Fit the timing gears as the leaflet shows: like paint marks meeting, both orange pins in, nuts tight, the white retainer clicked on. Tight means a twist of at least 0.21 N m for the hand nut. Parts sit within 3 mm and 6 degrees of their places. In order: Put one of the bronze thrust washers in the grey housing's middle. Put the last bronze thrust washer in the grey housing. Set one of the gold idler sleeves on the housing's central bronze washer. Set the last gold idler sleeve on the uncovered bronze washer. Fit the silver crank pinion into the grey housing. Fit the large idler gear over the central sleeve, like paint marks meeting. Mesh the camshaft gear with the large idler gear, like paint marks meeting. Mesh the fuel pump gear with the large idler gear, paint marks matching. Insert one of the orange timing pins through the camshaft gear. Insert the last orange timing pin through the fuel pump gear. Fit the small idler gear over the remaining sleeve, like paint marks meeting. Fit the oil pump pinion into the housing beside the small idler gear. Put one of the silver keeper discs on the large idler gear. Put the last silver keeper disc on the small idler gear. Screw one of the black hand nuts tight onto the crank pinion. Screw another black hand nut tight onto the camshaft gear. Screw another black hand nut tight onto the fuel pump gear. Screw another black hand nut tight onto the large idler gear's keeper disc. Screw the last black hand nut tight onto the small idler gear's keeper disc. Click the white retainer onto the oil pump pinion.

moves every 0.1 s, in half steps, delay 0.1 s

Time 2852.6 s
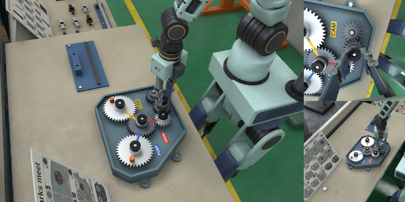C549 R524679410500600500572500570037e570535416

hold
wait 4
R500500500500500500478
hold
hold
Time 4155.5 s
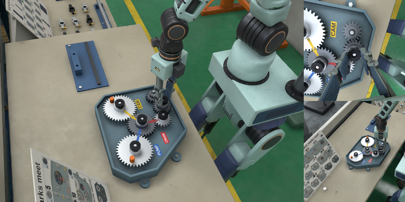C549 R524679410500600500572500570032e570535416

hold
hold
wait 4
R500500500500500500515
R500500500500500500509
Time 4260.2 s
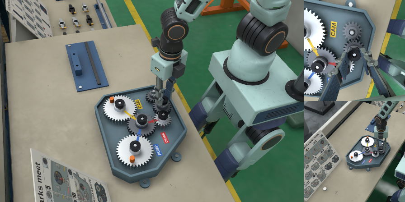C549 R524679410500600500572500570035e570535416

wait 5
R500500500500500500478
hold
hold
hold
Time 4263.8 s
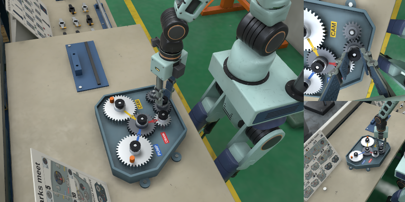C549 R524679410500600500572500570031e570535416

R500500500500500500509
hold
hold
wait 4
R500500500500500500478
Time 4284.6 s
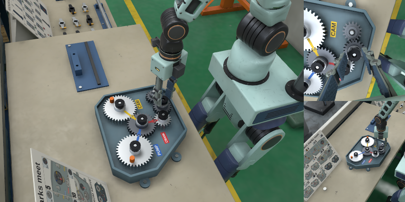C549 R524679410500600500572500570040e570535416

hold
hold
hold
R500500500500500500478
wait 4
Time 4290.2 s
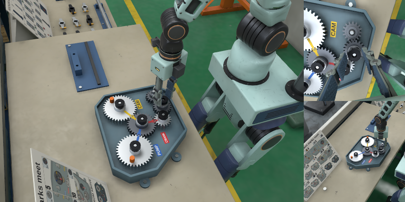C549 R524679410500600500572500570040e570535416

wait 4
R500500500500500500478
hold
hold
hold
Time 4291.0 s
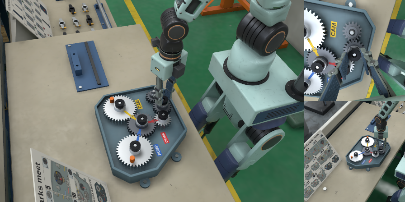C549 R524679410500600500572500570032e570535416

hold
hold
hold
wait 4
R500500500500500500514
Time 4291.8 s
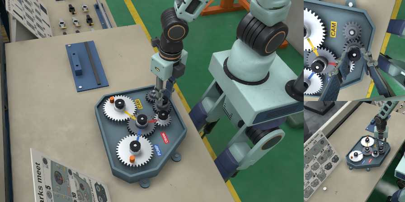C549 R524679410500600500572500570031e570535416

R500500500500500500509
hold
hold
hold
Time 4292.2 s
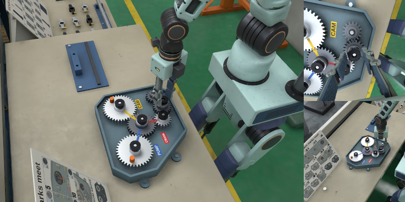C549 R524679410500600500572500570040e570535416

hold
hold
hold
R500500500500500500478
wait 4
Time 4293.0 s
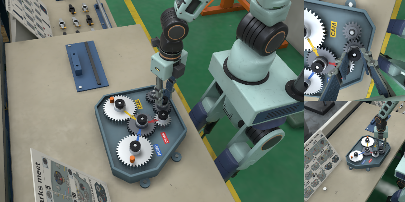C549 R524679410500600500572500570032e570535416

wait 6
R500500500500500500515
R500500500500500500509
hold
hold
hold
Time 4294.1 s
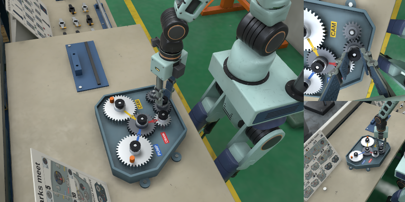C549 R524679410500600500572500570031e570535416

hold
hold
hold
hold
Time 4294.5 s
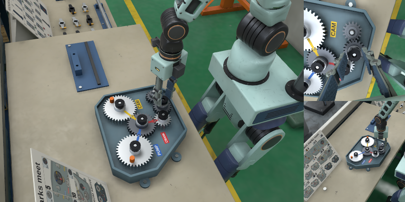C549 R524679410500600500572500570040e570535416

hold
hold
hold
R500500500500500500478
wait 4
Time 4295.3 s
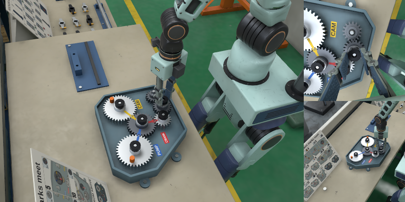C549 R524679410500600500572500570032e570535416

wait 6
R500500500500500500514
R500500500500500500509
hold
hold
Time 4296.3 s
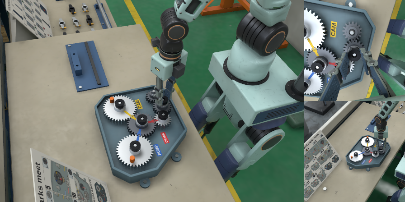C549 R524679410500600500572500570031e570535416

hold
hold
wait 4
R500500500500500500478
hold
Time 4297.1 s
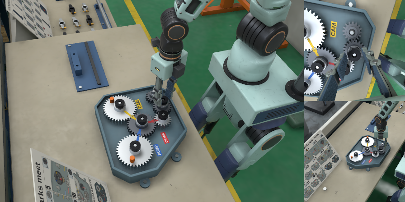C549 R524679410500600500572500570040e570535416

hold
hold
hold
hold
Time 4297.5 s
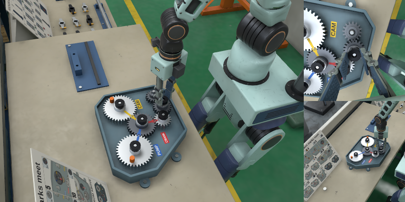C549 R524679410500600500572500570032e570535416

hold
hold
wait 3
R500500500500500500514
R500500500500500500509
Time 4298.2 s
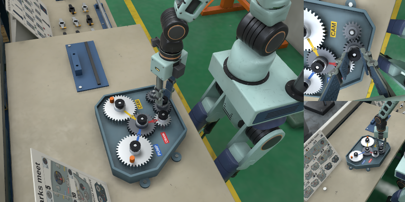C549 R524679410500600500572500570032e570535416

hold
hold
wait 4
R500500500500500500478
hold
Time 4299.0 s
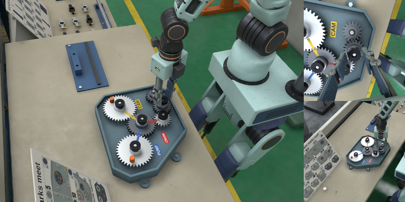C549 R524679410500600500572500570040e570535416

hold
hold
hold
hold
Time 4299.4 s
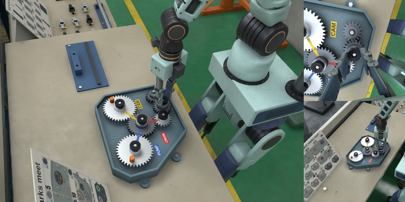C549 R524679410500600500572500570032e570535416

hold
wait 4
R500500500500500500514
R500500500500500500509
hold
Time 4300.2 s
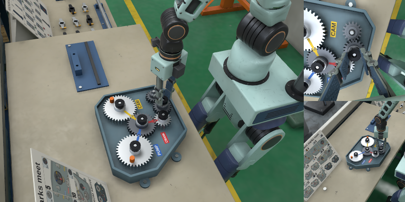C549 R524679410500600500572500570032e570535416

hold
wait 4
R500500500500500500478
hold
hold
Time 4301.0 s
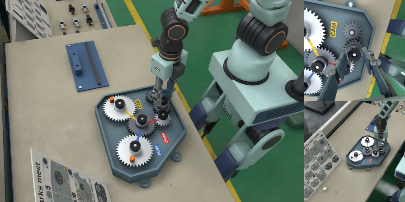C549 R524679410500600500572500570039e570535416

hold
hold
hold
hold
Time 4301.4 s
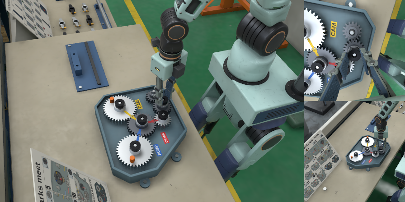C549 R524679410500600500572500570031e570535416

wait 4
R500500500500500500515
R500500500500500500509
hold
hold
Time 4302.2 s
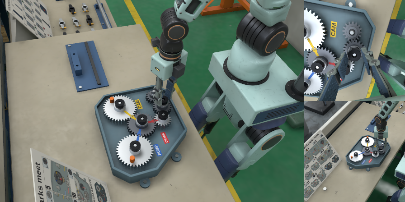C549 R524679410500600500572500570042e570535416

hold
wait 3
R500500500500500500478
hold
hold
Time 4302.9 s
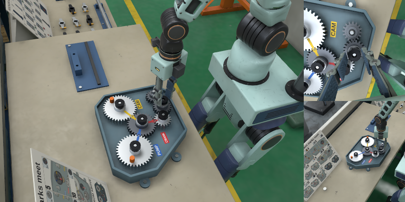C549 R524679410500600500572500570035e570535416

hold
hold
hold
hold
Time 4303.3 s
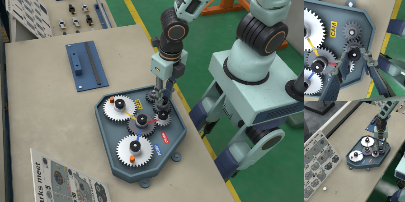C549 R524679410500600500572500570031e570535416

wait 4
R500500500500500500515
R500500500500500500509
hold
hold
hold
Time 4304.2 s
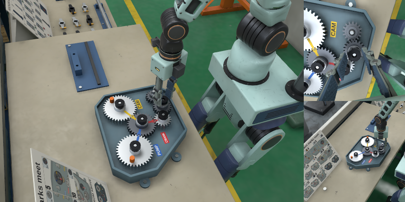C549 R524679410500600500572500570040e570535416

hold
hold
hold
R500500500500500500478
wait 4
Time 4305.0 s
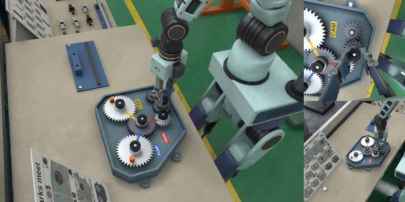C549 R524679410500600500572500570032e570535416

hold
hold
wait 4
R500500500500500500514
R500500500500500500509
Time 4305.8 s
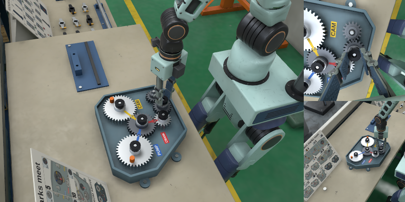C549 R524679410500600500572500570031e570535416

hold
hold
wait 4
R500500500500500500478
hold
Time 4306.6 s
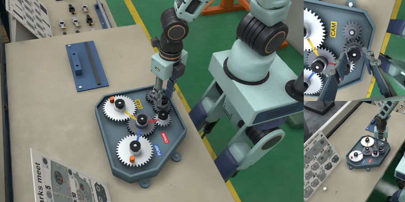C549 R524679410500600500572500570040e570535416

hold
hold
hold
hold
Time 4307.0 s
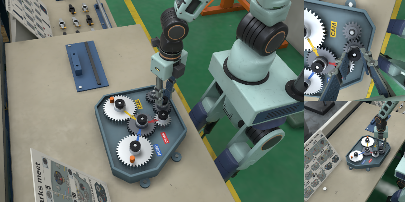C549 R524679410500600500572500570032e570535416

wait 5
R500500500500500500515
R500500500500500500509
hold
hold
hold
hold
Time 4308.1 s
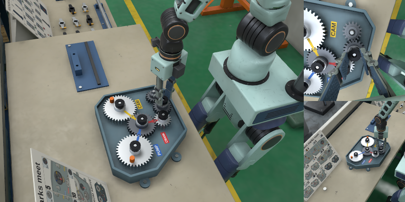C549 R524679410500600500572500570035e570535416

hold
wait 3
R500500500500500500478
hold
hold
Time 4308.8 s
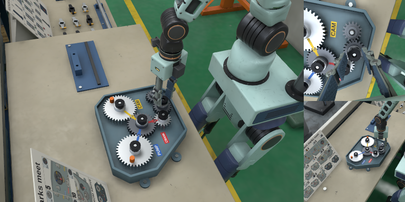C549 R524679410500600500572500570039e570535416

hold
hold
hold
hold
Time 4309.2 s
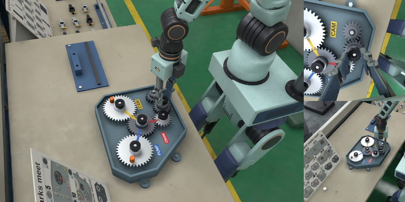C549 R524679410500600500572500570031e570535416

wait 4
R500500500500500500515
R500500500500500500509
hold
hold
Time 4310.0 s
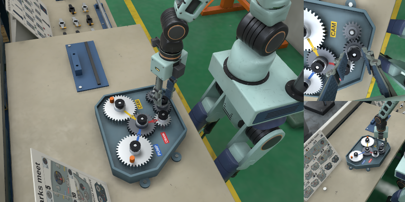C549 R524679410500600500572500570040e570535416

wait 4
R500500500500500500478
hold
hold
hold
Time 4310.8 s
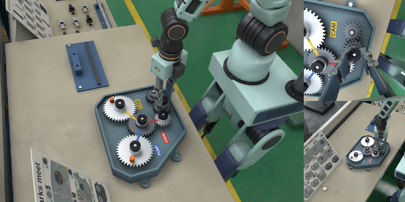C549 R524679410500600500572500570032e570535416

hold
hold
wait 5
R500500500500500500514
R500500500500500500509
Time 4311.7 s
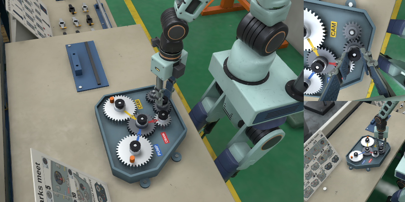C549 R524679410500600500572500570031e570535416

hold
hold
hold
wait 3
R500500500500500500478
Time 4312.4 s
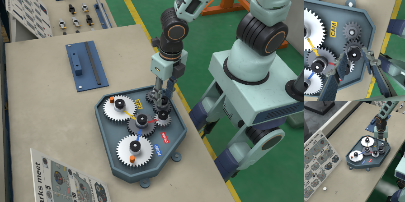C549 R524679410500600500572500570040e570535416

hold
hold
hold
hold
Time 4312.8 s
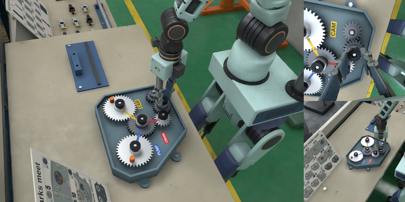C549 R524679410500600500572500570032e570535416

hold
hold
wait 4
R500500500500500500514
R500500500500500500509
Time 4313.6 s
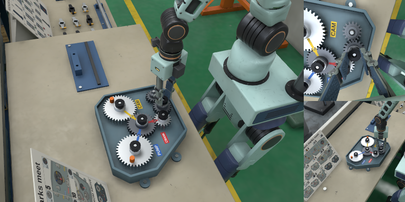C549 R524679410500600500572500570031e570535416

hold
hold
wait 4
R500500500500500500478
hold
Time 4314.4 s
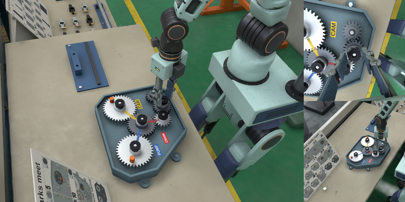C549 R524679410500600500572500570040e570535416

hold
hold
hold
hold
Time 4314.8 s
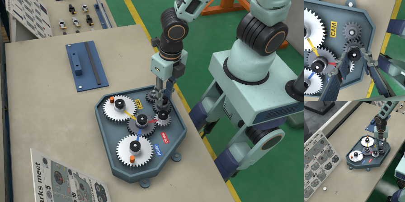C549 R524679410500600500572500570032e570535416

hold
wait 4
R500500500500500500514
R500500500500500500509
hold
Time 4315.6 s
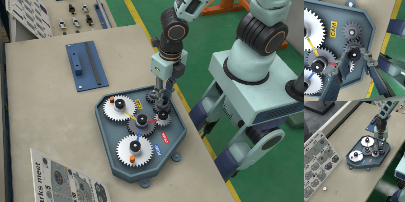C549 R524679410500600500572500570032e570535416

hold
hold
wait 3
R500500500500500500478
hold
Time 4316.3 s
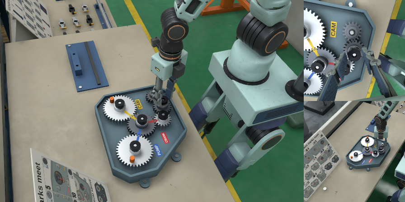C549 R524679410500600500572500570040e570535416

hold
hold
hold
hold
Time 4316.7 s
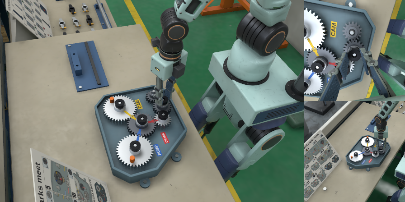C549 R524679410500600500572500570031e570535416

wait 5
R500500500500500500515
R500500500500500500509
hold
hold
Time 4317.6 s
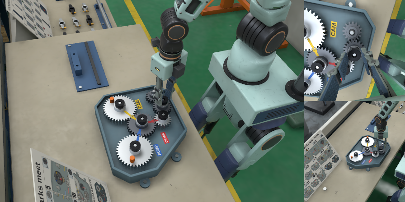C549 R524679410500600500572500570040e570535416

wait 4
R500500500500500500478
hold
hold
hold
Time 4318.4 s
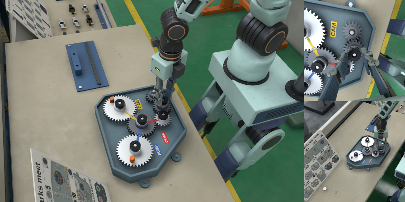C549 R524679410500600500572500570032e570535416

hold
hold
hold
hold
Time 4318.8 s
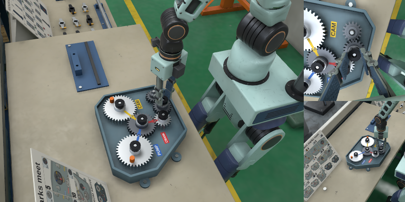C549 R524679410500600500572500570031e570535416

hold
hold
hold
R500500500500500500515
R500500500500500500509
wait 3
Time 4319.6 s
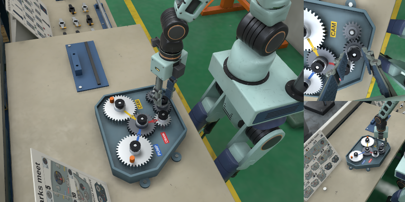C549 R524679410500600500572500570040e570535416

hold
hold
hold
R500500500500500500478
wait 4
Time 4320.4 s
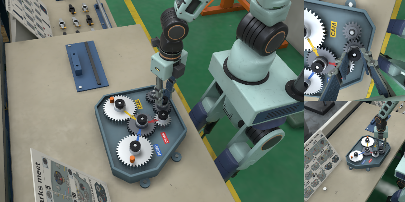C549 R524679410500600500572500570032e570535416

hold
hold
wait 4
R500500500500500500514
R500500500500500500509
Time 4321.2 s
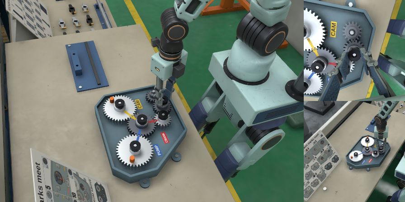C549 R524679410500600500572500570031e570535416

hold
hold
hold
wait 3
R500500500500500500478
